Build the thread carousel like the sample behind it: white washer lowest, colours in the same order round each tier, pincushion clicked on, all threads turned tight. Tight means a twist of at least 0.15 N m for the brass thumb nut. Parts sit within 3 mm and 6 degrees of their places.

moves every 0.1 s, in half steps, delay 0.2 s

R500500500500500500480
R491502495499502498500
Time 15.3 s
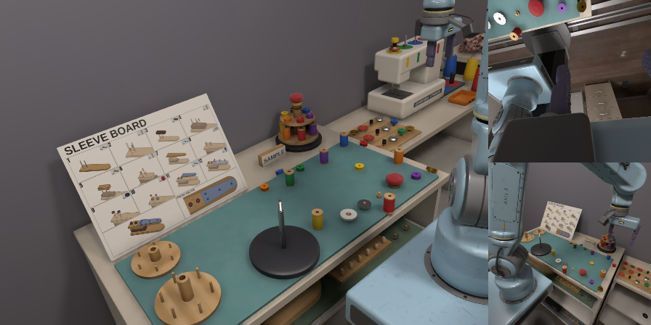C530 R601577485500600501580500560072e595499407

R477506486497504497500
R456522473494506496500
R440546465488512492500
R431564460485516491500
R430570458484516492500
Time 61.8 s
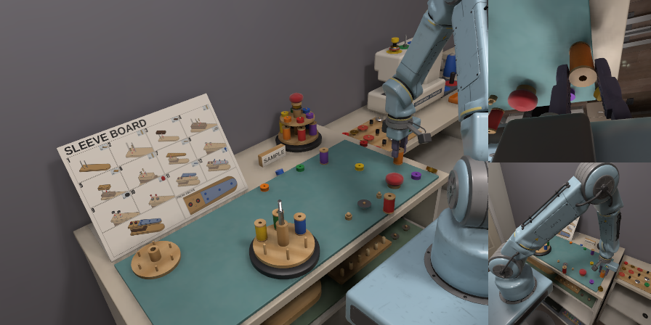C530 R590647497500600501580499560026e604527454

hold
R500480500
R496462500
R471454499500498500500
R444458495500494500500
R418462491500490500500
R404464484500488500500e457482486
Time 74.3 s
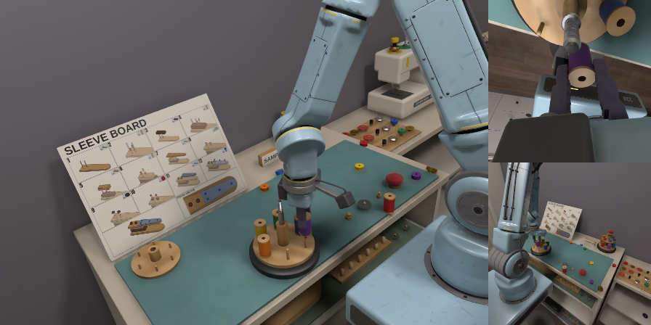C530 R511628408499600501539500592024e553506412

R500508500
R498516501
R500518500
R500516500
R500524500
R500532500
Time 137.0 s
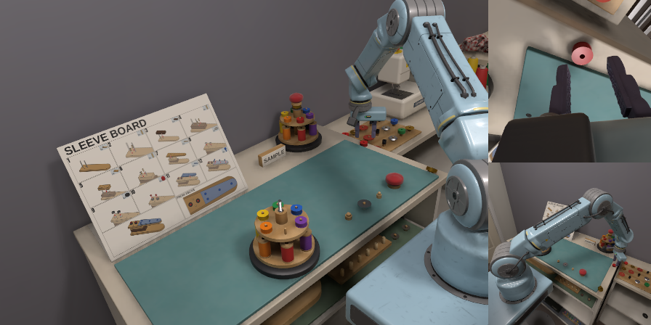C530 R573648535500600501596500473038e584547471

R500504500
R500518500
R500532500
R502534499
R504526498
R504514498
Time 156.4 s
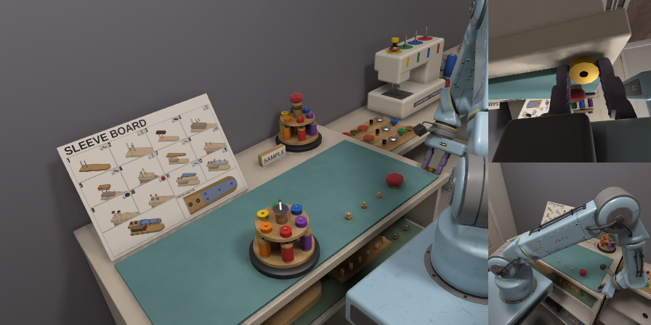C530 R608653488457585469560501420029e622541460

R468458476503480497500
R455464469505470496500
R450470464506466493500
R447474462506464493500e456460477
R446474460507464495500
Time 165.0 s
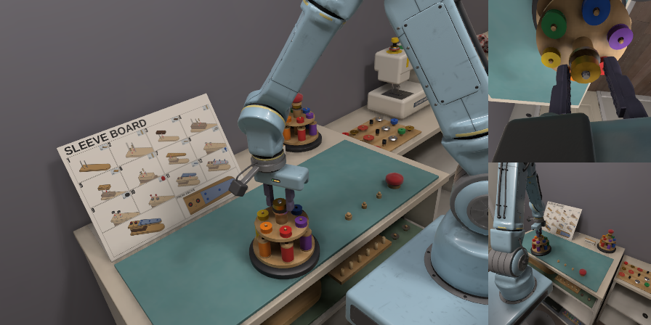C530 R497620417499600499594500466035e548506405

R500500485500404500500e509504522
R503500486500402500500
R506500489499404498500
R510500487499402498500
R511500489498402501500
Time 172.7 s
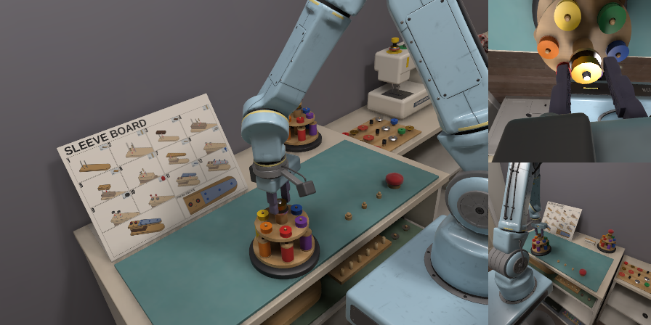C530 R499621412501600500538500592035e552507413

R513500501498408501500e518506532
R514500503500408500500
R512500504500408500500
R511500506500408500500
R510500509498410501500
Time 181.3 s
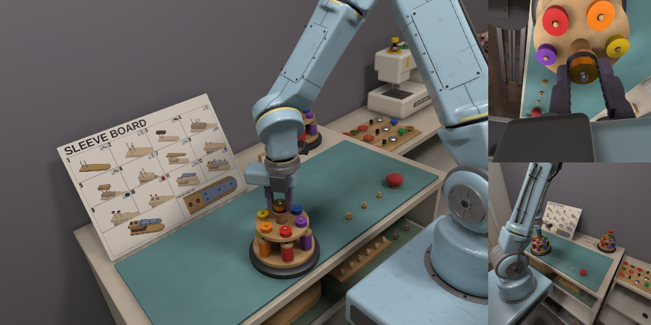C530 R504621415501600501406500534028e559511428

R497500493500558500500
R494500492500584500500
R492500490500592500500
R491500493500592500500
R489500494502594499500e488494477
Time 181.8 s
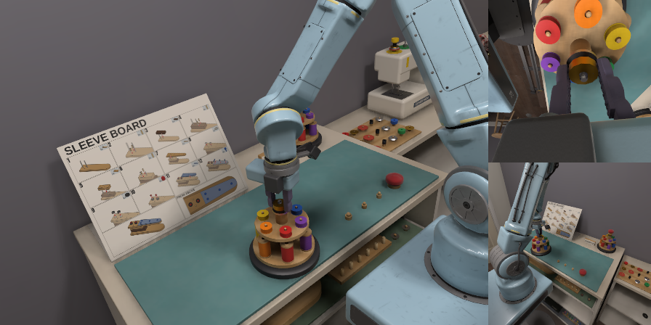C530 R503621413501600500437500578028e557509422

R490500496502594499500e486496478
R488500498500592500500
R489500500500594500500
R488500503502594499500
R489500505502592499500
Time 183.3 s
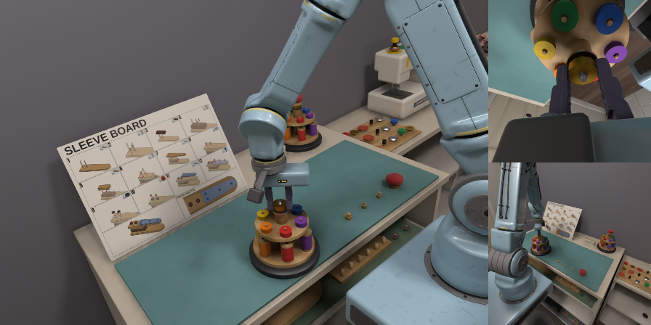C530 R498621417499600499596500470027e548507405

R508500510502594499500
R509500507502594499500
R509500507502594499500
R510500504502594499500
R512500502502594499500
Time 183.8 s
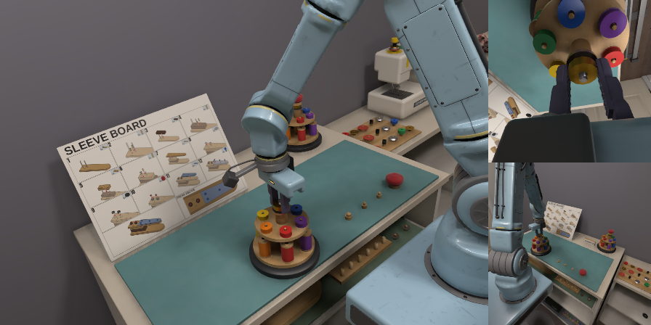C530 R499621419499600500539500408027e547506400

R509500501502570499500
R504500500502534499500
hold
hold
R501500502502500499510
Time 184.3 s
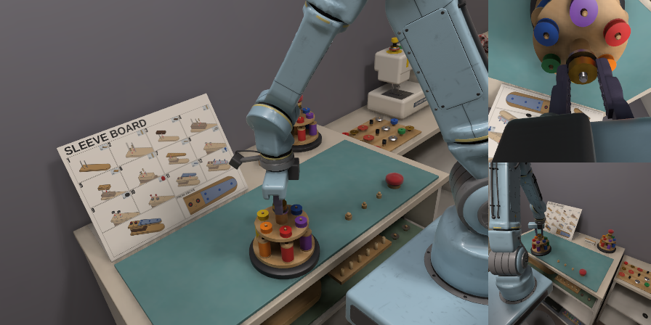C530 R501621419499600500480500402027e546506396

R501500502502500499508
hold
hold
hold
R501500502
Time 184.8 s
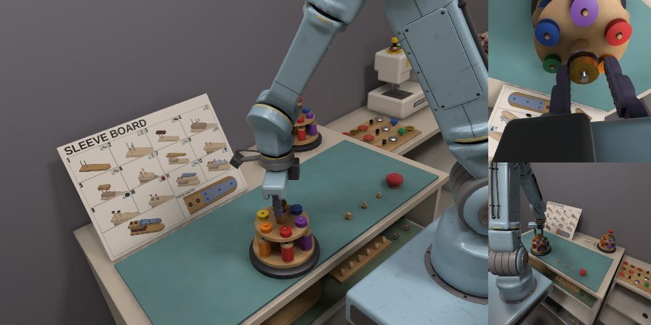C530 R501621420499600501480500402035e546506396

R500500504500494500500
R495500504500462500500
R490500502500426500500
R487500499500410500500
R485500495500408500500
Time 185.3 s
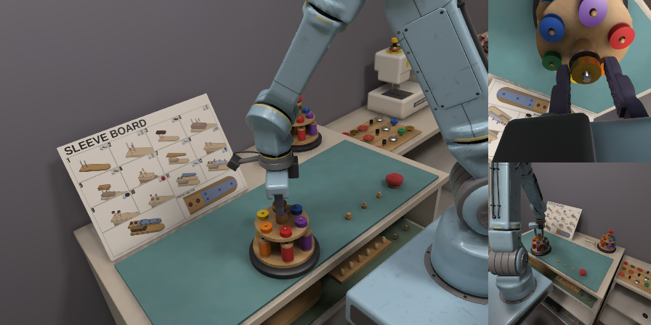C530 R501621420499600501508501400035e546506398

R488500492499406498500e505504526
R490500491499408498500
R491500493498408501500
R491500489498406501500
R495500487500406500500
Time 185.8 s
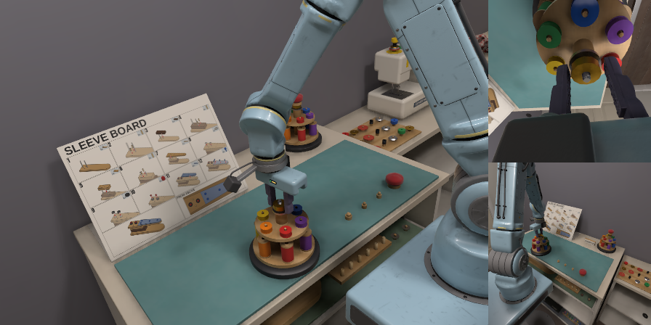C530 R497621418499600500582501442035e547507404

R496500486500406500500
R501500487498408501500
R503500486498408501500
R505500487500408500500
R506500489500408500500
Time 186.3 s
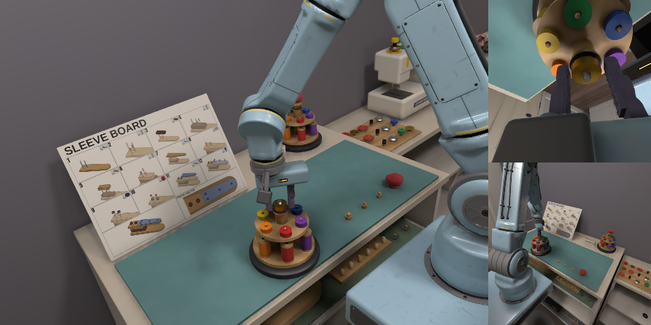C530 R497621415499600499596501526035e549507408

R509500490500408500500e511502526
R509500490500406500500e512504528
R510500494500406500500e512504523
R513500495499408498500
R514500496497408499500
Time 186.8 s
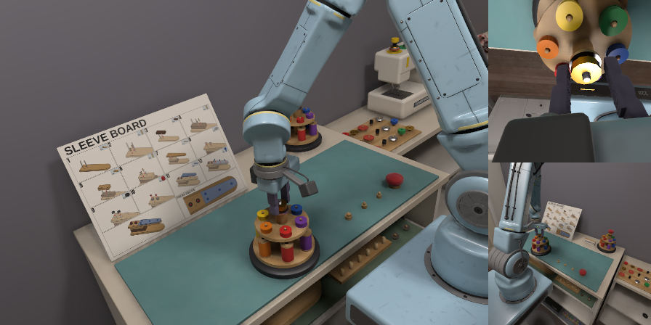C530 R499621412500600500542500591035e552508414

R514500498498408501500
R514500503498406501500
R512500504500406500500
R511500506500406500500
R512500508498408501500
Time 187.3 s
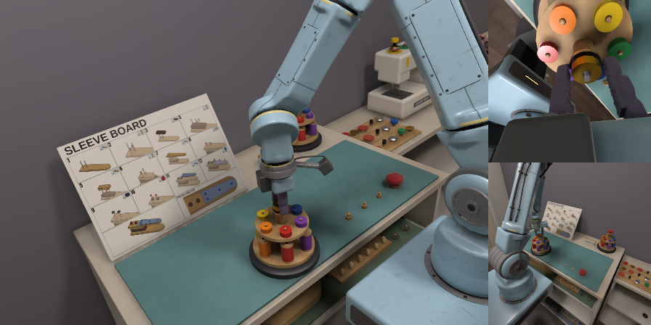C530 R503621412501600500457501590035e556509421

R511500511498408501500
R507500512500412500500
R501500508500444500500e507512527
R497502503500480500465
R496500502
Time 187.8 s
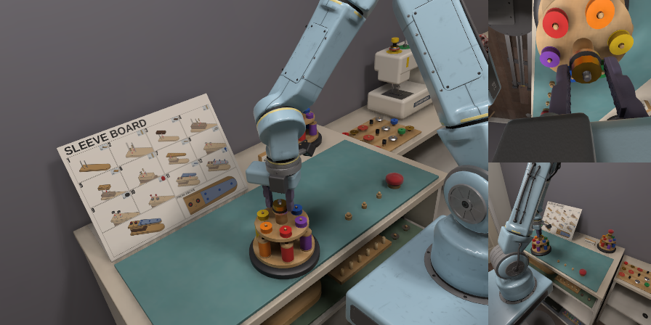C530 R505621415501600500407501536035e559511428

hold
hold
R499500498500508500500
R498500494500540500500
R494500492500574500500
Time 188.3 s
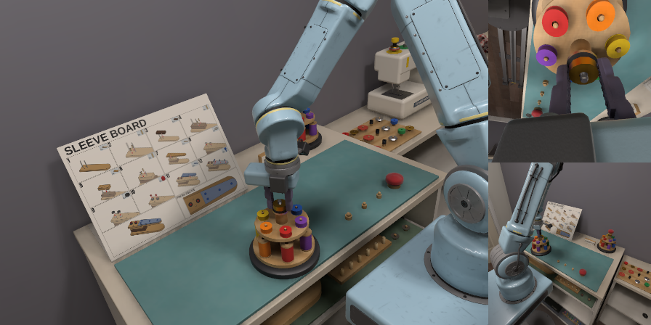C530 R504621415501600501407501537028e559512429

R494500492500590500500
R492500492500592500500
R491500493502594499500
R490500496502596499500
R488500498500594500500
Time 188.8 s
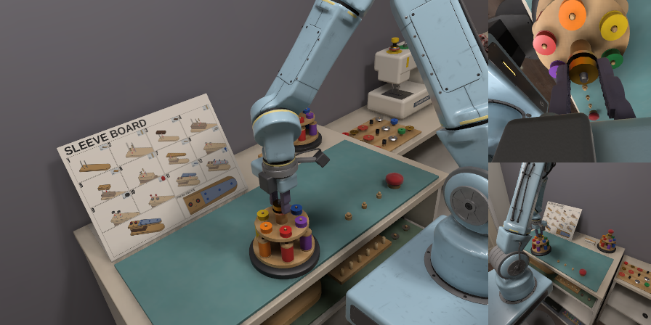C530 R502621413501600500461501592028e555509420

R489500500500594500500
R490500502500594500500
R488500503502592499500e489498483
R489500505502592499500
R490500506500594500500
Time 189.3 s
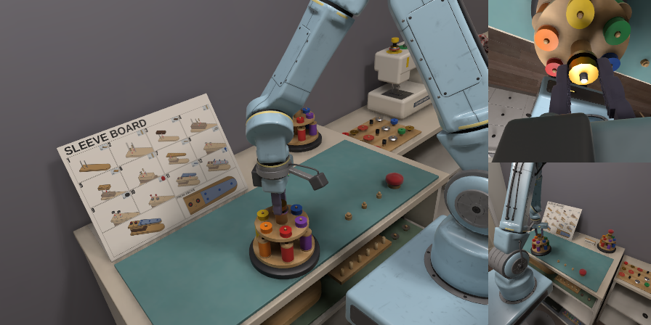C530 R499621413500600499554501584028e552508414

R492500508500592500500
R493500509502594499500
R496500510502594499500
R498500512500592500500
R500500511500592500500
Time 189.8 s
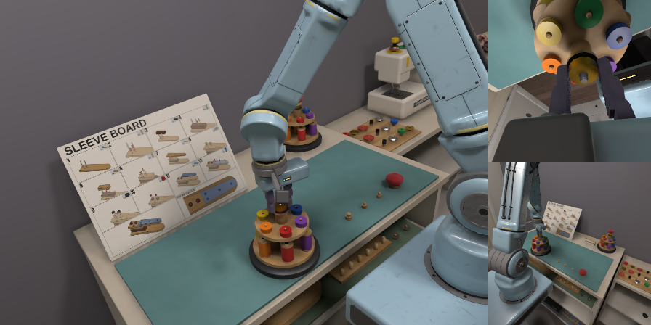C530 R497621415499600500598501521028e549507408

R502500510500594500500
R505500511502594499500
R506500510502594499500
R508500508500592500500
R508498508500592500500e498498486
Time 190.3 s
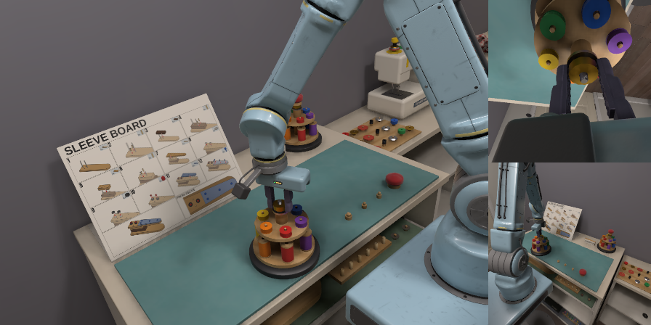C530 R498621418499600500579501438028e547506403

R509500507502594499500e500498485
R510500504502594499500e499498481
R512500502502592499500
R511500500502586499500
R506500500500554500500
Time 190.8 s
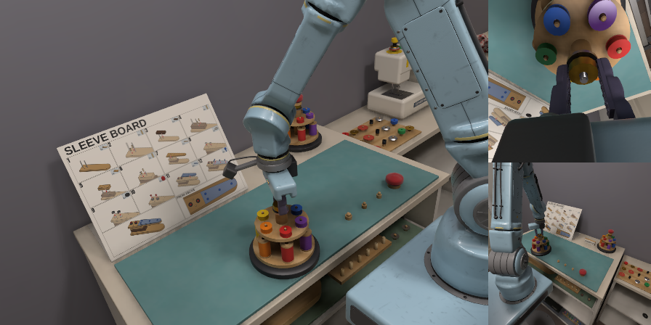C530 R501622419500600501503501400028e546506398

R503500501500520500500
hold
hold
R501498502500500500510
R501498502500500500508
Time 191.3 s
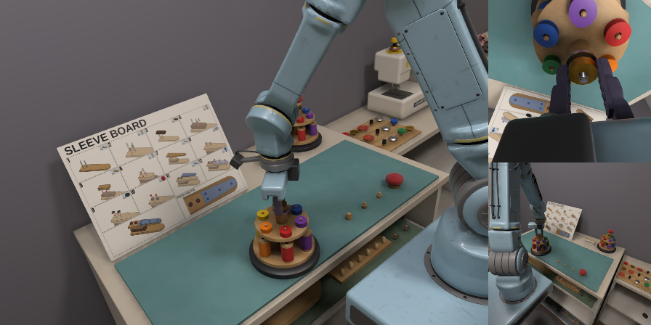C530 R501622419500600500479500402027e546506396

hold
hold
hold
R501500502501498502500
R500502504501492502500
R494500502500458500500
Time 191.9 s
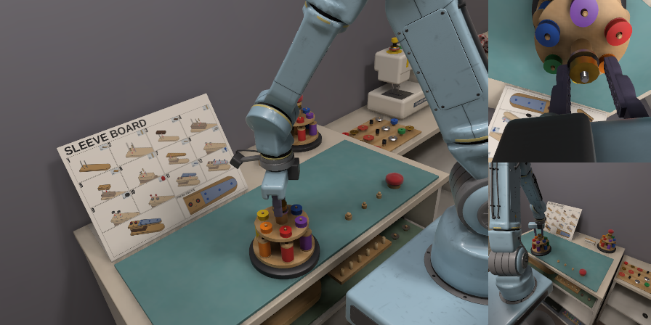C530 R502621420500600501479500402035e546506396

R487500501498422501500
R487500499498406501500
R488500496500404500500
R488500492500404500500
R488500492498404501500
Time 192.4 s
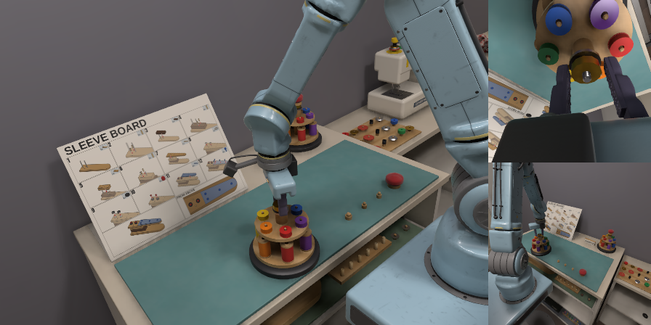C530 R499621420499600500535500406035e547506401

R490500491498404501500
R493500488500402500500
R496500484500404500500e506502524
R496500486500404500500
R501500487500404500500
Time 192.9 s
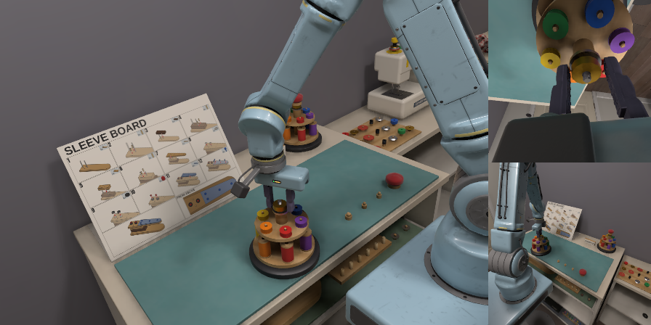C530 R497621417499600499595501470035e548507406

R503500486499404498500
R505500487497402499500
R506502489498404501500
R511500489500404500500
R511500491500404500500
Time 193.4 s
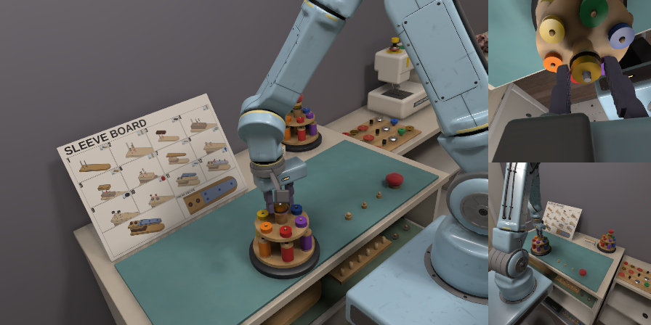C530 R497621414501600498582500557035e550508412

R513500495498404501500
R514500496498402501500e516504528
R514500498500402500500e517504530
R515500500500404500500
R514500503500404500500
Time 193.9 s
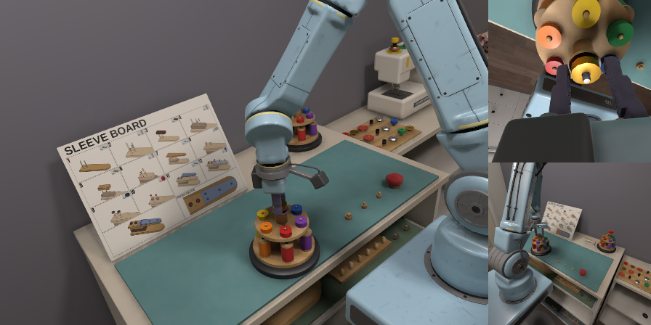C530 R501621412501600500505500600035e553508418

R513500505498404501500
R510500509498404501500
R509500511500404500500
R507500512500404500500
R505500511500412500500
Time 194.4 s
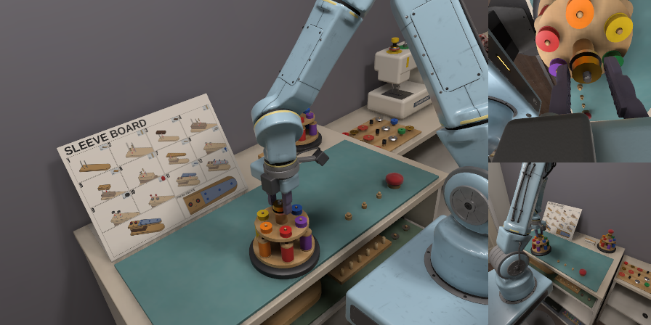C530 R504621413501600501424500565035e558510425

R501500508500442500500
R497500503500478500465
hold
hold
hold
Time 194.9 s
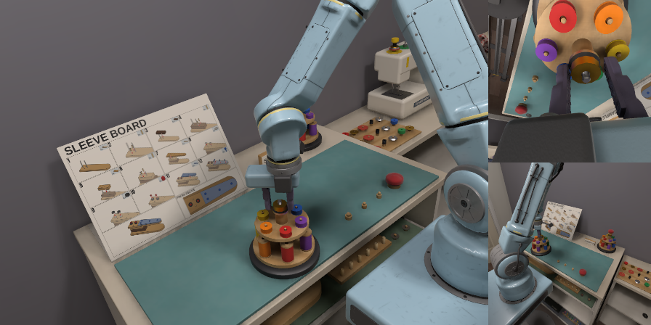C530 R505621415500600502402500518029e559512429

R502500499499508498500
R500500496499542498500e495498493
R499500492500578500500
R496500491500594500500
R494500492500598500500
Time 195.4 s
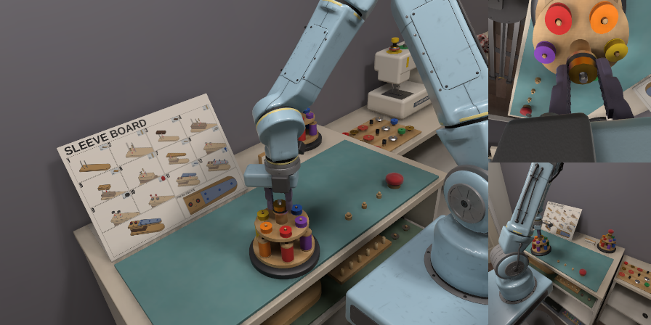C530 R504621415501600501408500538027e558511427

R492500492502598499500
R491500493502598499500
R490500496502598499500
R490500498502596499500
R489500500502596499500
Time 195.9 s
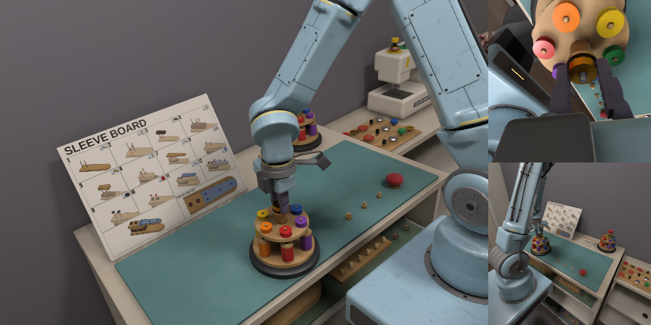C530 R502621413501600500473500596027e554508419

R489500500502598499500e488498481
R490500502502596499500
R491500504502594499500
R492500506502596499500
R492500508502598499500
